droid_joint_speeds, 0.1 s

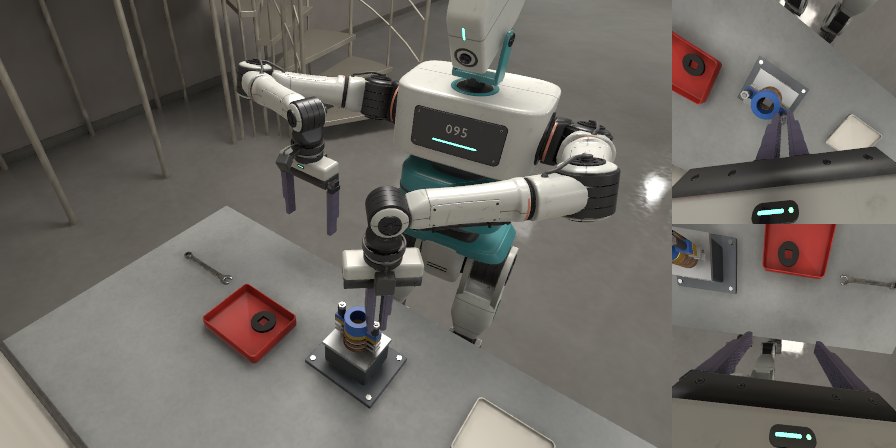R joints 105 61 -91 124 -77 95 -109, 361 -241 1037, 0 0 -100, -12 -99 0, 116. L joints 106 7 -105 67 -71 84 92, 532 23 1016, 0 0 -100, -58 82 0, 12. Torso joints 395. Base. Camera 1011 228 1671, -66 -41 -63, -53 85 1

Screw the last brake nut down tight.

[0.00, 0.00, 0.00, 0.00, 0.00, 0.00, 0.00, 0.10, -0.11, 0.03, 0.19, 0.00, -0.17, 0.11, -2.14, 1.00, 0.000, 0.000, 0.000, 0.00]
